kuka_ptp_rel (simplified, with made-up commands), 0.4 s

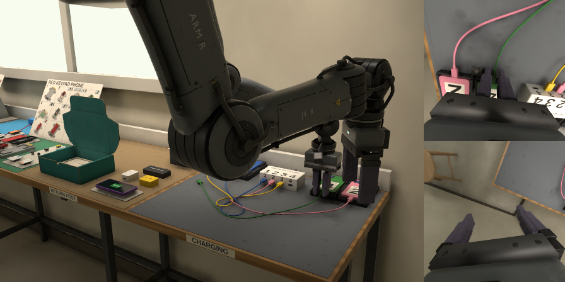R joints 10 -9 -42 87 -1 -100 44, 385 75 214, 0 0 -100, 0 100 0, 94. L joints 7 15 21 59 -30 -68 63, 410 458 35, 0 0 -100, -84 54 0, 17. Torso joints 668. Base. Camera 137 -654 526, -4 96 -29, 100 4 -3

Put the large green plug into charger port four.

R: PTP_REL {A1 0.07, A2 -0.03, A3 0.04, A4 -0.05, A5 -0.01, A6 0.01, A7 -0.02}
L: PTP_REL {A1 -8.00, A2 -4.42, A3 11.38, A4 13.06, A5 -4.48, A6 -5.52, A7 3.31}
L: GRIP(32.2)
